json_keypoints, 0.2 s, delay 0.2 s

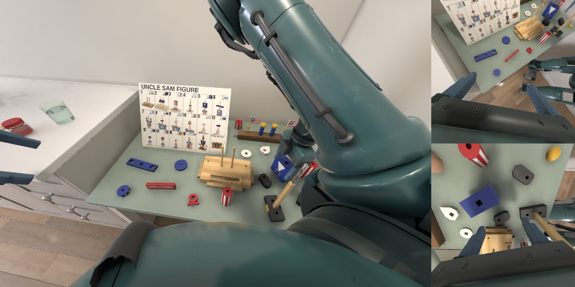R 264 -376 123, 3 9 -100, -94 35 0, 77. L 461 248 284, 9 -56 -82, -99 -17 0, 110. Base. Head -26 45. Camera 102 -36 532, 63 -31 -71, -44 -90 0
{"right": {"points": [260.5, -386.2, 242.2, 309.7, -392.7, 122.6, 218.7, -358.8, 122.8]}, "left": {"points": [449.8, 314.9, 382.5, 396.9, 236.8, 283.9, 525.1, 258.4, 283.7]}, "base": [0.0, 0.0, 0.000], "head": [-0.457, 0.790]}

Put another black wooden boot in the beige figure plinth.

{"right": {"points": [241.6, -381.1, 248.4, 260.3, -430.6, 130.2, 189.4, -364.3, 131.1]}, "left": {"points": [450.0, 314.8, 382.6, 397.1, 236.7, 283.9, 525.3, 258.3, 283.8]}}
